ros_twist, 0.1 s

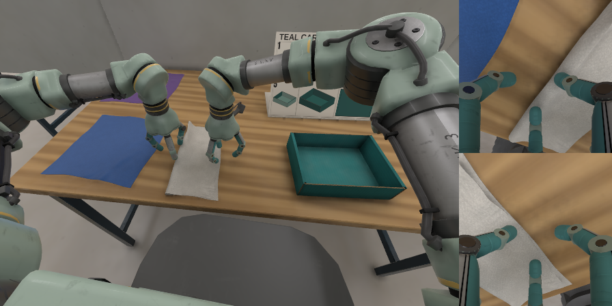R 478 90 838, 0 -1 -100, -85 -53 1, 55, tips 0 -35 147, 31 18 147, -31 18 147. L 470 258 837, 0 0 -100, 89 -45 0, 55, tips 0 35 147, 31 -18 147, -31 -18 147. Base. Head 9 49. Camera 104 14 1271, 65 10 -75, 15 -99 0

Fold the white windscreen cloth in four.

right_twist: {linear: {x: 0.001, y: 0.003, z: 0.000}, angular: {x: 0.00, y: 0.00, z: 0.00}}
right_gripper: {position: 0.055}
right_thumb: {thumb_x: 0.000, thumb_y: 0.000, thumb_z: 0.000}
right_index: {index_x: 0.000, index_y: 0.000, index_z: 0.000}
right_middle: {middle_x: 0.000, middle_y: 0.000, middle_z: 0.000}
left_twist: {linear: {x: -0.002, y: 0.000, z: -0.005}, angular: {x: 0.02, y: 0.01, z: -0.03}}
left_gripper: {position: 0.056}
left_thumb: {thumb_x: 0.000, thumb_y: 0.000, thumb_z: 0.000}
left_index: {index_x: 0.000, index_y: 0.000, index_z: 0.000}
left_middle: {middle_x: 0.000, middle_y: 0.000, middle_z: 0.000}
cmd_vel: {linear: {x: 0.000, y: 0.000}, angular: {z: 0.00}}
head: {pan: 0.00, tilt: 0.00}
